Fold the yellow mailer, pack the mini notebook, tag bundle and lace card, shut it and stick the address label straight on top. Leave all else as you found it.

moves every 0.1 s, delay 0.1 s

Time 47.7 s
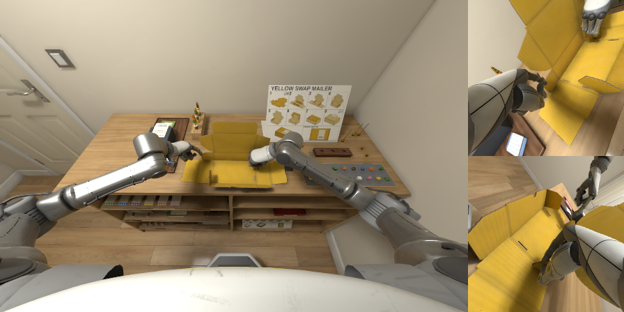C552 R528660360499596527400500498000t517534621i521548620m507548568r489547560e612616286 L450648359500600500454500411000t527414602i531381631m505456571r489460563e371603278 E500552

Rt501518495 L507527503
Rt501518495 L503518485500504500500
Rt501517494 L503512473498511501500
Rt501518494 L508510471496516502500i506507503
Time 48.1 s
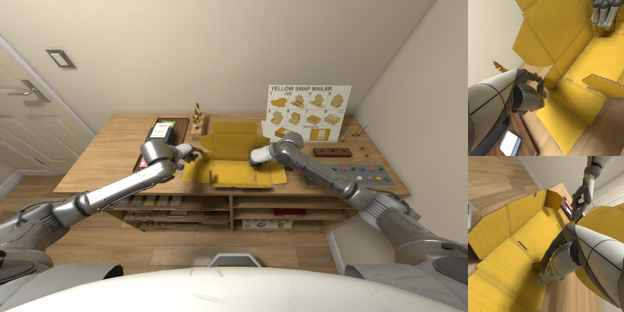C552 R528660361499596527400500498000t517534621i521548620m507548568r489547560e612616287 L451653358502600503455504411000t527414602i526374628m505456571r489460563e374608276 E500552

Rt501518495 L517509475496519503500i507508503
Rt501518495 L527509483496521503500i508509503
Rt501518495 L532501496497518502500i504507502
Rt501518495 L535499503498511501500
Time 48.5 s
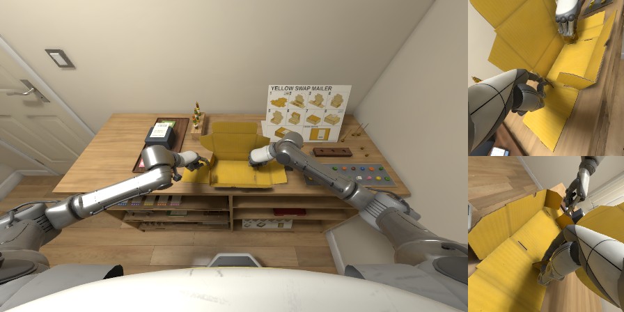C552 R528660360499596527400500498000t517534621i521548620m507548568r489547560e612616286 L460655349500600501432501426000t527414602i530387633m505456571r489460563e372605277 E500552

Rt501518495 L535499508498503501500i503498500
Rt501518495 L533499512499496501500i503496499
Rt501517495 L525499513500492500500i501497499
Rt501517495 L516499511500492500500i500497499
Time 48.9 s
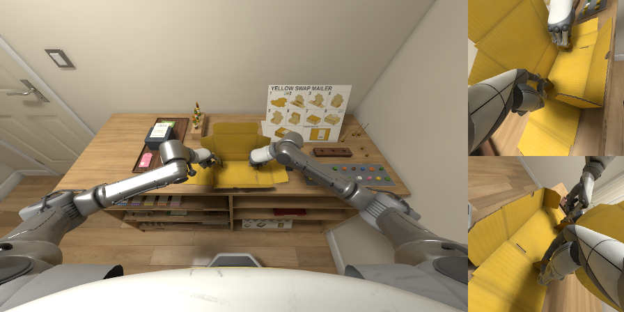C552 R528660360499596527400500498000t517534621i521548620m507548568r489547560e612616286 L471655353500600500434499425000t527414602i533387633m505456571r489460563e380609285 E500552

Rt501517495 L508499508500494500500i500495498
Rt501517495i503486489 Li500494498
Rt501517495 L498493498501501500500i499494498
Rt501517495 L493479491501505500500
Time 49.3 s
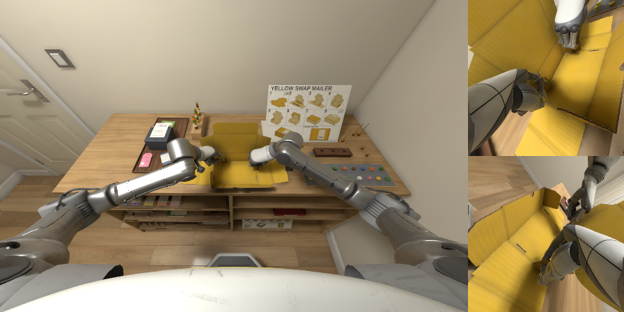C552 R528660360499596527400500498000t517534621i521548620m507548568r489547560e612616286 L474654355500600500438499421000t527414602i533382631m505456571r489460563e385612287 E500552

Rt501517495 L488472490500509500500i498497499
Rt501517495 L485477493500513500500e475468505
Rt501517495 L484484496500516500500i499501500
Rt501517495 L483487498499517500500
